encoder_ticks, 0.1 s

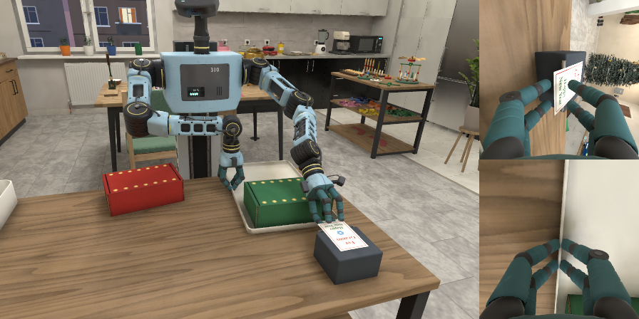R joints 67 12 -88 92 67 -89 -9, 406 27 822, 0 -1 -100, 1 100 -1, 0, tips 19 -5 130, 19 9 131, -19 7 130, -19 -7 131. L joints 68 22 -80 49 31 -32 -128, 780 202 882, 83 -2 -56, 56 -1 83, 24, tips 18 20 131, 19 -19 131, -19 -20 131, -19 20 131. Torso joints 682. Base. Camera 1400 -255 1371, -87 28 -40, 29 96 2
2811,2185,1049,3096,2811,1041,1941,0,19,-5,130,19,9,131,-19,7,130,-19,-7,131,2824,2301,1141,2605,2403,1686,595,24,18,20,131,19,-19,131,-19,-20,131,-19,20,131,682,0,0,2048

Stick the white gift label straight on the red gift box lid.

2812,2186,1049,3098,2811,1040,1938,0,19,12,120,19,-23,109,-19,-20,112,-19,24,110,2827,2284,1139,2571,2414,1700,582,24,18,21,131,19,-19,131,-19,-20,131,-19,20,131,682,0,0,2048
